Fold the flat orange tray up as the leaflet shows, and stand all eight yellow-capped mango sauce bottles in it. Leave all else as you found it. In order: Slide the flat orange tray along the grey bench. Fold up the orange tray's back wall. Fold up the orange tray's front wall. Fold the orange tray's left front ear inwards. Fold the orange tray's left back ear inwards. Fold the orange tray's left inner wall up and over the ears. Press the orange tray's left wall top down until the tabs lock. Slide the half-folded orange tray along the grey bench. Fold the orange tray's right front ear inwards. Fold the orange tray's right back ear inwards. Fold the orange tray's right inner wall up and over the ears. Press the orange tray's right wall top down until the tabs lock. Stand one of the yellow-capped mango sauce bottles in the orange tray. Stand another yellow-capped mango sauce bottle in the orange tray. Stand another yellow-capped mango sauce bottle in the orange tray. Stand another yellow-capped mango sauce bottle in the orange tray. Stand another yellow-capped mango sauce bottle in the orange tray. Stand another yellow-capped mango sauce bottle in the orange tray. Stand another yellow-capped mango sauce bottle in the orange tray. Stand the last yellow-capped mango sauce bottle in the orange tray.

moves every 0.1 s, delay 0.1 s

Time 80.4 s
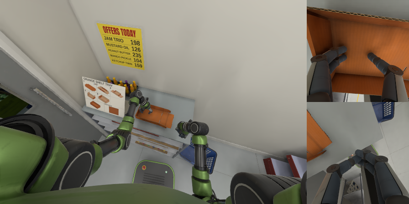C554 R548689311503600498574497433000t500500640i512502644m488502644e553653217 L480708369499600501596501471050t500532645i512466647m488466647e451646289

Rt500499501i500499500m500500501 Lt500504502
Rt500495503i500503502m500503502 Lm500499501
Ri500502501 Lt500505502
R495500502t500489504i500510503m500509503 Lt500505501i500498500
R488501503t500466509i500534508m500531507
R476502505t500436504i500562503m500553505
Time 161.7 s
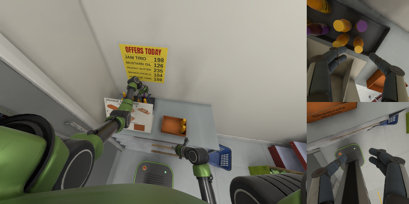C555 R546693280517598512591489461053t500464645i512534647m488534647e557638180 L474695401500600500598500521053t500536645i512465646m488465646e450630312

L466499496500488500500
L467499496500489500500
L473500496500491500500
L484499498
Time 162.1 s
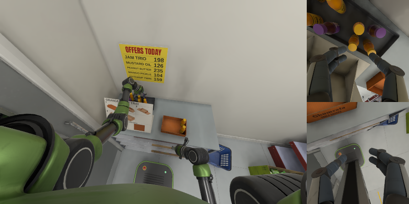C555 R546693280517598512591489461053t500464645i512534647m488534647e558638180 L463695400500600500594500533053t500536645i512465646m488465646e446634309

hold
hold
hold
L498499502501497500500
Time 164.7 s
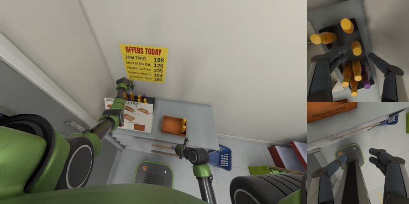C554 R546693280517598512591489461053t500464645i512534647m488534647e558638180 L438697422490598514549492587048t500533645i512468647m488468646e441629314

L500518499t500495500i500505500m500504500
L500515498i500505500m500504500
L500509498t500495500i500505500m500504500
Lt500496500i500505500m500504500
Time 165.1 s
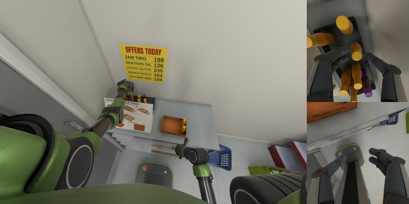C555 R546693280517598512591489461053t500464645i512534647m488534647e558638180 L437703423490598514549493587037t500527645i512474646m488472646e440627316

Lt500496500i500505500m500504500
L500499499t500496500i500505500m500504500
Lt500496500i500505500m500504500
Lt500496500i500505500m500504500
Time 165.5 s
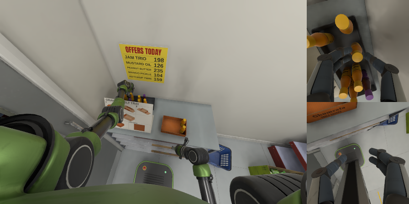C555 R546693280517598512591489461053t500464645i512534647m488534647e558638180 L437704423490598514549492587028t500523645i512479646m488477646e440626317

Lt500496500i500505500m500504500
Lt500496500i500505500m500504500
Lt500496500i500505500m500504500
Lt500499500i500501500m500501500
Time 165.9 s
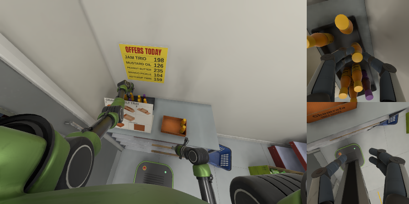C555 R546693280517598512591489461053t500464645i512534647m488534647e558638180 L437704423490598514549492587019t500519645i512484647m488480646e440626317

Lt500495498i500504498m500503499
Lt500491496i500506497m500506498
Lt500490496i500508497m500508498
Lt500490496i500508497m500508497
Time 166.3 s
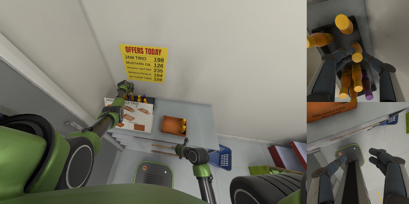C555 R546693280517598512591489461053t500464645i512534647m488534647e558638180 L437704423490598514549492587017t500517645i512485646m488481646e440626317

Lm500509497
L500498499
L500491499t500491497
L501482499
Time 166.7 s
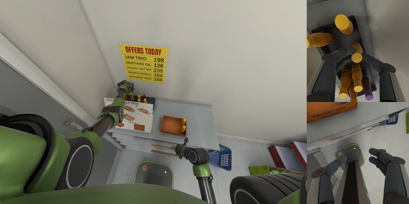C555 R546693280517598512591489461053t500464645i512534647m488534647e558638180 L437704423490598514549492587016t500516645i512486646m488481646e440626317

L501468499
L502458498
L506453497
L513454494500501500500
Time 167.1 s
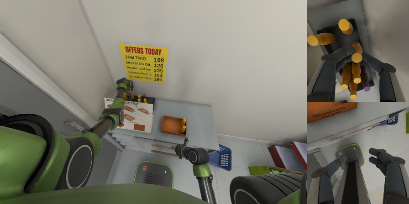C555 R546693280517598512591489461053t500464645i512534647m488534647e558638180 L437696423490598515549492587016t500516645i512486646m488481646e441629314

L525459492500503500500
L535465489500504500500
L545469486499506500500
L552471484499507500500
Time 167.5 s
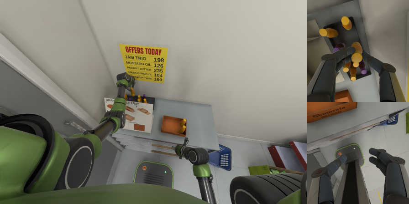C555 R546693280517598512591489461053t500464645i512534647m488534647e558638180 L445681421490598515551492586016t500516645i512486646m488481646e444632311

L555473482500507500500
L556474481500507500500
L556478477500507500500
L557482474500508500500
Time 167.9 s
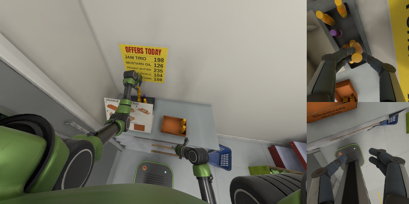C555 R546693280517598512591489461053t500464645i512534647m488534647e558638180 L463672415491598516558492581016t500516645i512486646m488482646e450634307

L556487471500508500500
L555492468500508500500
L553498464499508500500
L552503462499508500500
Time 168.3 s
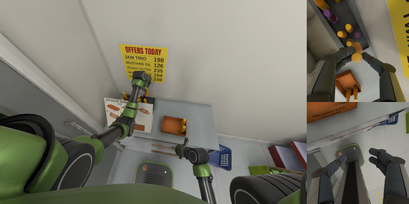C555 R546693280517598512591489461053t500464645i512534647m488534647e558638180 L483667406493598517565492575016t500516645i512486646m488482646e457637302

L550507460500508499500
L549509459500508499500
L548510458500508499500
L548511458500509500500
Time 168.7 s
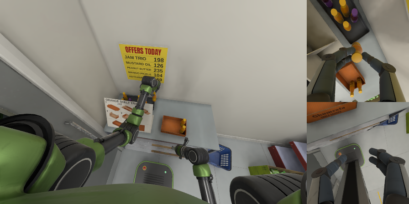C555 R546693280517598512591489461053t500464645i512534647m488534647e557638180 L501669393494598517572492569016t500516645i512486646m488482646e462641294

L548511459500508500500
L548511459500508500500
L548511458500508500500
L548511458500508500500
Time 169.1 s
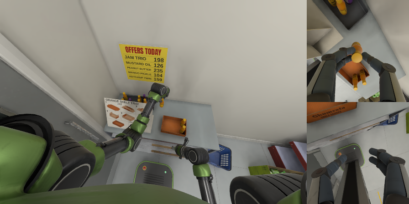C554 R546693281517598512591489461053t500464645i512534647m488534647e557638180 L518673379496598518579492561016t500516645i512486646m488482646e466644286

L547511458500508499500
L547511459499508499500
L547511459499508499500
L545512461500508500500
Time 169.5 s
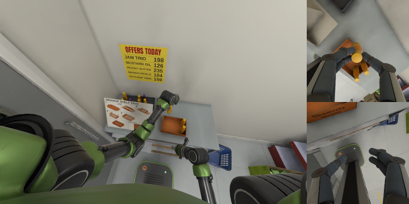C554 R546693281517598512591489461053t500464645i512534647m488534647e557638181 L535677365498598518584492553016t500516645i512486646m488482646e469646280

L539515466500507500500
L531520472500506500500
L521528480
L513536487500502499500
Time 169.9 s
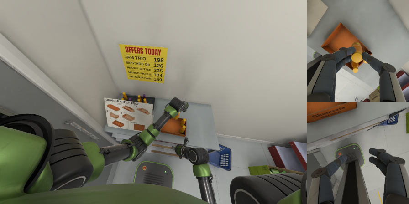C554 R546693281517598512591489461053t500464645i512534647m488534647e557638181 L550683353499598518589493546016t500516645i512486646m488482646e473646277

L505541493
L501542496
L499534498
L499525499
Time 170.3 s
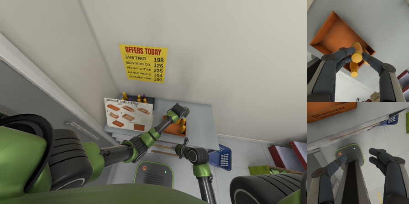C554 R546693281517598512591489461053t500464645i512534647m488534647e557638181 L554697350499598517589493544016t500516645i512486646m488482646e473646275

L499517499
L499512499
L499507499
hold
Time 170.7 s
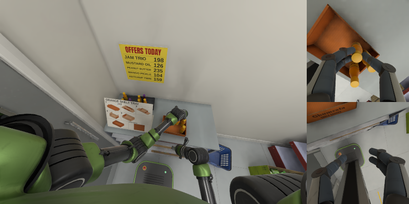C554 R546693281517598512591489461053t500464645i512534647m488534647e557638181 L554705350500598518589492544016t500516645i512486646m488482646e473646275

hold
hold
Lt500496499i500504499m500505499
L498499499t500500501i500501500m500501500
L498496499t500501500i500498500m500498500
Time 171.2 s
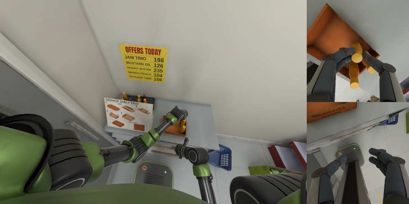C554 R546693281517598512591489461053t500464645i512534647m488534647e557638181 L554705350500598518589492544016t500517645i512486646m488482646e474646275

L498490499t500502500i500497500m500497500
L499479499t500503499i500496500m500496500
L498469500t500508500i500490500m500492500
L494466503500501500500t500516500i500482500m500485500
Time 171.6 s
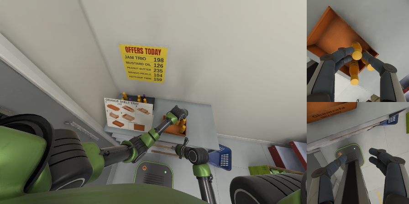C554 R546693281517598512591489461053t500464645i512534647m488534647e557638181 L554701350500598518589492544023t500520645i512482646m488478647e473646275

L488468508499501500500m500488500
L478474517498501500500t500510500
L469479525497501500500
L460482533496502500500
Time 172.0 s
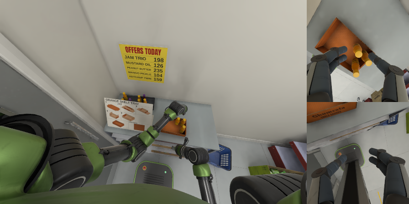C554 R546693281517598512591489461053t500464645i512534647m488534647e557638181 L549690354500599516590493543052t500535645i512466646m488466647e472646276

L454483537496502500500
L450485539496502501500
L448488540496502501500
L447491539496502500500
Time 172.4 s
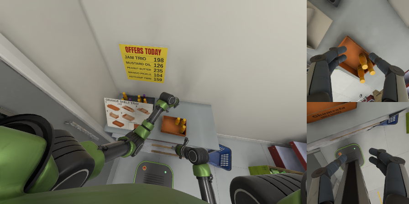C554 R546693281517598512591489461053t500464645i512534647m488534647e557638181 L533685367500599511591495541054t500536645i512465646m488465647e469645282

L445496537496502500500
L444501535497502500500
L443504534497501500500
L443508533497501500500
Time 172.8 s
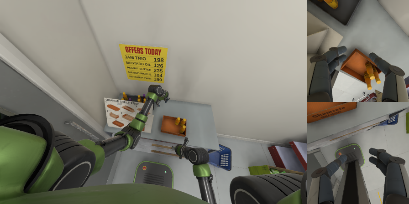C554 R546693281517598512591489461053t500464645i512534647m488534647e557638180 L514684380501600507592497539054t500536645i512465646m488465647e464643290

L443509532498501501500
L443510531498502501500
L443510531498502501500
L446510530497501500500
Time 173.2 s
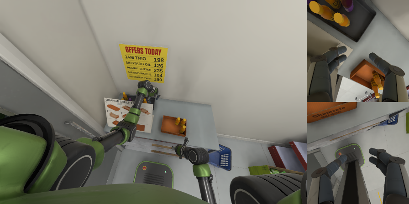C554 R546693280517598512591489461053t500464645i512534647m488534647e557638180 L494688391500600504593498538054t500536645i512465646m488465647e458640298

L452509527498501500500
L462508521498501500500
L472507514
L484510507
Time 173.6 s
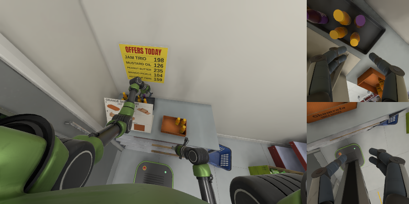C555 R546693280517598512591489461053t500464645i512534647m488534647e558638180 L478691400500600500593499536054t500536645i512465646m488465647e452635306

L493512502
L498509500
hold
hold
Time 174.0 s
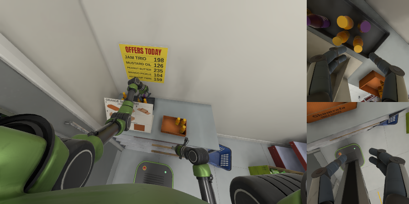C555 R546693280517598512591489461053t500464645i512534647m488534647e558638180 L475695402500600500593500536054t500536645i512465646m488465647e451633309

L500500499
hold
L500501499t500496500i500504500m500504500
L500504500t500495500i500505500m500505500
L501510501m500505500
L501515501t500495500i500505500m500505500
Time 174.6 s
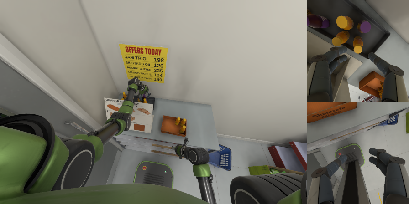C555 R546693280517598512591489461053t500464645i512534647m488534647e558638180 L475696402500600500593500536049t500533645i512468646m488467647e451633309

L501519500t500495500i500505500m500505500
L500519500t500495500i500505500m500505500
L500515499t500495500i500505500m500505500
L500509499t500496500i500505500m500505500
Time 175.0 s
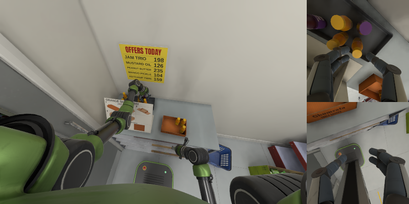C555 R546693280517598512591489461053t500464645i512534647m488534647e558638180 L476702402500600500593500536037t500527645i512473646m488473647e451631311

Lt500496500i500505500m500505500
Lt500496500i500505500m500505500
Lt500496500i500505500m500505500
Lt500496500i500505500m500505500
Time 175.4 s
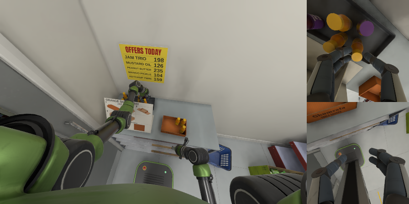C555 R546693280517598512591489461053t500464645i512534647m488534647e558638180 L476704402500600500593500536027t500523645i512479646m488479647e451631311

Lt500496500i500505500m500505500
Lt500496500i500505500m500505500
Lt500501500i500499500m500505500
Lt500498499i500502499m500502499
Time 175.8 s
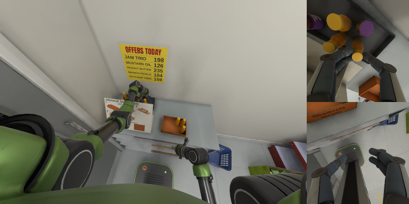C555 R546693280517598512591489461053t500464645i512534647m488534647e558638180 L476704402500600500593500536019t500519645i512483647m488483647e451631311

Lt500493498i500505498m500504498
Lt500489496i500507497m500506497
Lt500492497i500505498m500505498
Li500506498m500506498
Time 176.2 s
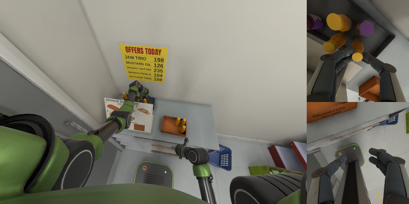C555 R546693280517598512591489461053t500464645i512534647m488534647e558638180 L476704402500600500593500536017t500518645i512484646m488484647e451631311

hold
hold
L500491499t500493498
L500482499i500507498m500507498
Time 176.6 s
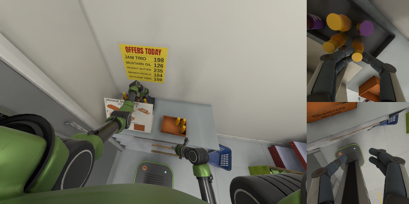C555 R546693280517598512591489461053t500464645i512534647m488534647e558638180 L476704402500600500593500536017t500517645i512484646m488484647e451631311

L500469499
L501460498t500492497
L504458496t500491497i500507498m500508497
L510462494t500490497i500508498
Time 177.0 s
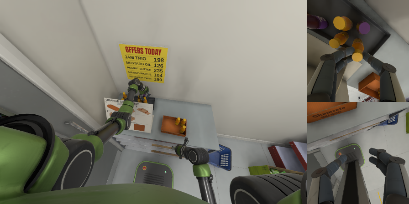C555 R546693280517598512591489461053t500464645i512534647m488534647e558638180 L476696402500600501593499536016t500518645i512484646m488485647e451632310

L520471491
L530480488
L542489483i500508497
L550495478
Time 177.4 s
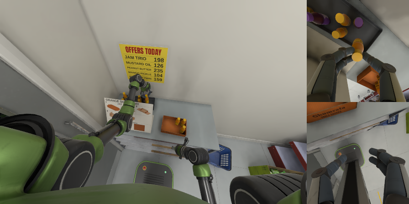C555 R546693280517598512591489461053t500464645i512534647m488534647e558638180 L482685400500600501593500536016t500517645i512484647m488485647e454634308

L555497473
L555497469
L552497463
L549498459
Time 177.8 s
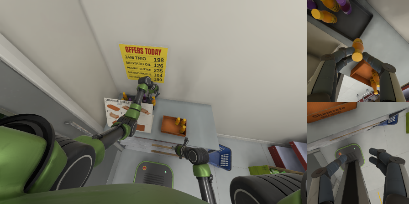C555 R546693280517598512591489461053t500464645i512534647m488534647e557638180 L500684392500600500593500536016t500517645i512484646m488485647e460637302

L545498454
L541498451
L539497449
L537498448
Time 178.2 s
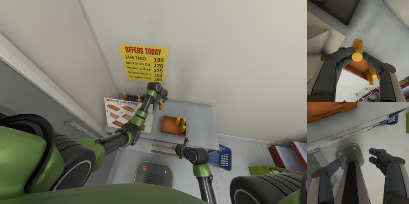C555 R546693280517598512591489461053t500464645i512534647m488534647e557638180 L517683377500600501593500536016t500517645i512484646m488485647e465642293

L537498448
L537498448
L537497448
L537497448
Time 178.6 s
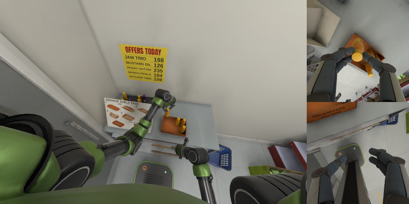C554 R546693281517598512591489461053t500464645i512534647m488534647e557638180 L530683359500600501593500536016t500517645i512484646m488485647e467646282

L536499449
L534500452
L528505459
L522512468
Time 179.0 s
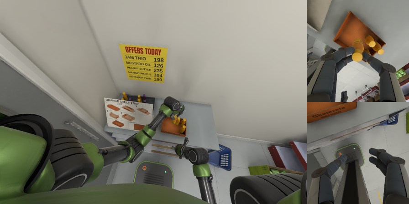C554 R546693281517598512591489461053t500464645i512534647m488534647e557638181 L543683342500600501593500536016t500517645i512484646m488485646e469648275

L514523478
L509533486
L504539493
L501540497
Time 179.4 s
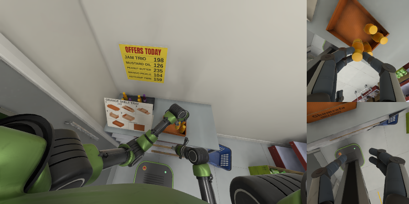C554 R546693281517598512591489461053t500464645i512534647m488534647e557638181 L550690333500600500593500536016t500517645i512484646m488485646e469649271

L499533499
L498525499
L499517499
L499512499
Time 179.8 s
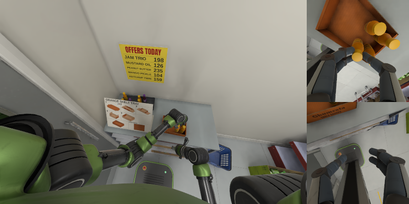C554 R546693281517598512591489461053t500464645i512534647m488534647e557638181 L550702333500600500593500536016t500517645i512484646m488485646e468649270

L499507499
hold
hold
Lt500493497i500506498m500506498
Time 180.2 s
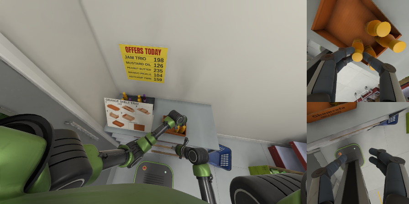C554 R546693281517598512591489461053t500464645i512534647m488534647e557638181 L550705333500600500593499536016t500517645i512484646m488485646e468649270

L499499499t500498499i500502499m500502499
L499496499t500501500i500499500m500499500
L499491499t500502500i500498500m500498500
L499481499t500503500i500497500m500497500
L498472500t500504500i500496500m500496500
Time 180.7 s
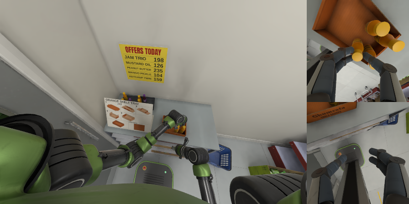C554 R546693281517598512591489461053t500464645i512534647m488534647e557638181 L550704332500600500593500536020t500520645i512482647m488483647e468649270

L496469503t500512500i500488500m500487500
L493472508t500515500i500484500m500484500
L488480517
L482488526m500492500
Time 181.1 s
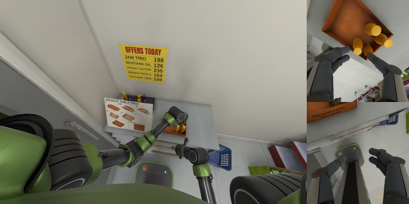C554 R546693281517598512591489461053t500464645i512534647m488534647e557638181 L549694334501600500593499536045t500532645i512470647m488470647e468649271

L475494536
L470497544
L466499548
L465499550
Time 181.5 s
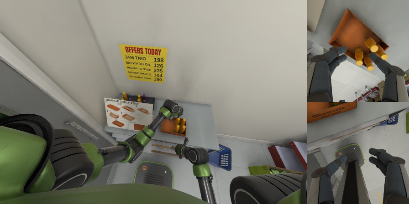C554 R546693281517598512591489461053t500464645i512534647m488534647e557638181 L540692347500600500593500536054t500536645i512465647m488465647e468648275

L464499551
L464499552
L463499551
L463498550
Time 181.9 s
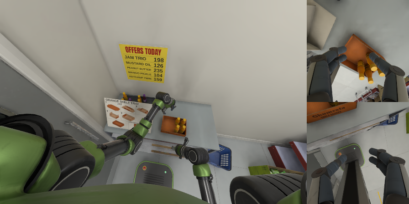C554 R546693281517598512591489461053t500464645i512534647m488534647e557638181 L528692365500600500593500536054t500536645i512465647m488465647e467645284

L460498548
L457499545
L453499541
L450499537
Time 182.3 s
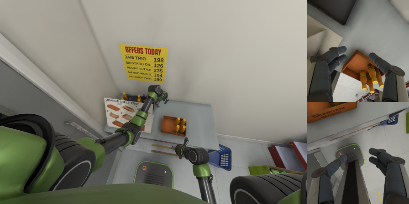C554 R546693280517598512591489461053t500464645i512534647m488534647e557638180 L514692382500600500593500536054t500536645i512465647m488465647e465640295

L446498532
L443499526
L441499520
L439499516
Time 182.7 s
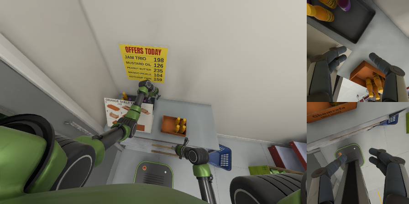C555 R546693280517598512591489461053t500464645i512534647m488534647e557638180 L495691393501600500593499536054t500536645i512465647m488465647e459637302

L438499513
L439499511
L444499509
L451499508
